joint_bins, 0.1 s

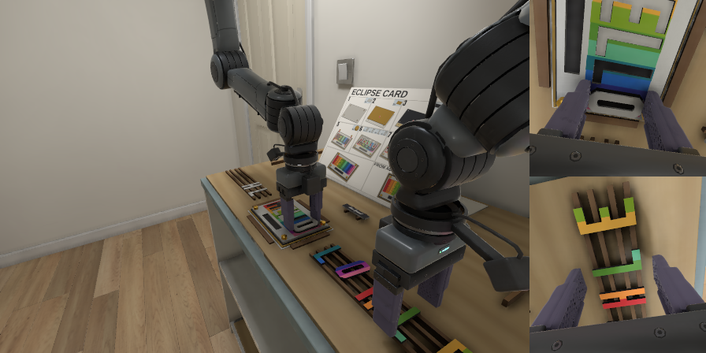R joints -23 68 -80 109 18 -38 -5, -51 -342 53, 0 0 -100, -99 17 0, 74. L joints 3 8 -96 85 -10 -77 7, 8 -80 41, 0 0 -100, 99 -17 0, 59. Torso joints 757. Base. Camera -324 -443 348, 51 77 -38, 81 -58 -8

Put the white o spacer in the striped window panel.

128 128 128 128 128 128 128 201 128 128 128 126 128 129 128 134 128 128 128 128
